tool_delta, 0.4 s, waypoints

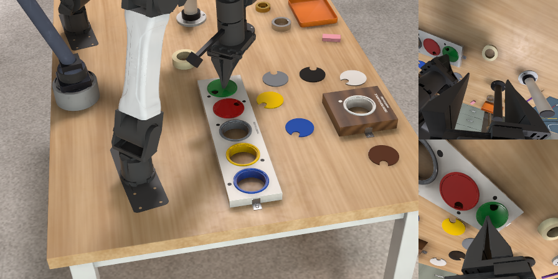R -6 852 1188, 2 100 3, -88 0 47, 0. L -109 715 1343, 15 99 -6, -30 11 95, 75. Camera 889, -3 65 76, 100 5 0

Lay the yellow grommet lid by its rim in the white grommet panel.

R491509479500503496575 L500500500
